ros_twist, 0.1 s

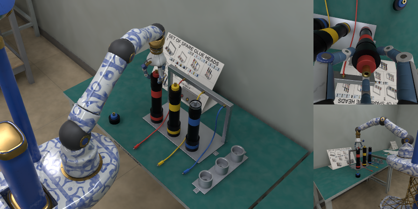R 611 182 1015, 0 0 -100, 35 94 0, 52, tips 0 -33 146, 30 17 146, -30 18 146. Base. Camera -322 -867 2132, 49 55 -68, 74 -67 0

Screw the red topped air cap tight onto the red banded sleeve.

twist: {linear: {x: 0.000, y: 0.000, z: 0.004}, angular: {x: 0.00, y: 0.01, z: -1.98}}
gripper: {position: 0.037}
thumb: {thumb_x: 0.000, thumb_y: 0.000, thumb_z: 0.000}
index: {index_x: 0.000, index_y: 0.000, index_z: 0.000}
middle: {middle_x: 0.000, middle_y: 0.000, middle_z: 0.000}
cmd_vel: {linear: {x: 0.000, y: 0.000}, angular: {z: 0.00}}
